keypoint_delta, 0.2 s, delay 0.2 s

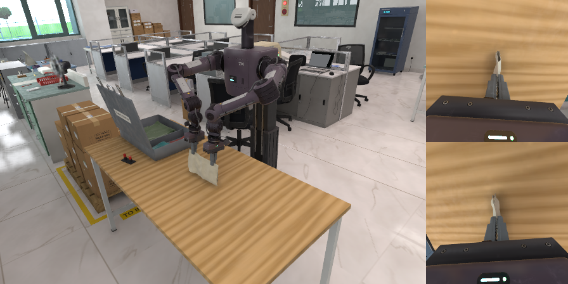R -150 744 1385, -11 99 -9, 75 14 64, 2. L -41 746 1254, -10 99 -8, -75 -13 -64, 2. Base. Camera 1674, -2 44 90, 100 5 0

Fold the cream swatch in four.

R537528531480491484473494477 L537527532482493483475497477 B500500500
